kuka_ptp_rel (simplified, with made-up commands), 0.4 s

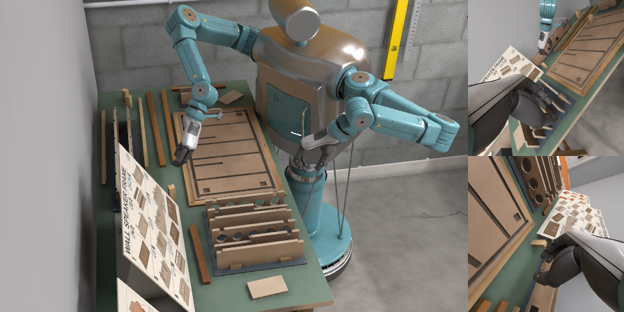R joints 132 16 -126 103 62 -49 44, 601 -72 88, 36 -40 -84, 68 73 -6, 32, tips 15 23 124, 21 70 125, 4 70 125. L joints 93 86 -57 120 110 -74 -12, 424 319 178, 0 0 -100, -66 75 -1, 21, tips 15 -29 124, 21 -65 125, 4 -65 126. Torso joints 216. Base. Camera 1494 1064 1197, -56 -56 -61, -71 71 1

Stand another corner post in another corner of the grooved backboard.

R: PTP_REL {A1 -7.63, A2 -2.38, A3 4.98, A4 -18.90, A5 19.67, A6 14.36, A7 -36.20}
R: GRIP(32.1)
L: PTP_REL {A1 -0.47, A2 0.87, A3 -0.27, A4 -0.20, A5 0.58, A6 0.44, A7 -1.62}
L: GRIP(20.7)
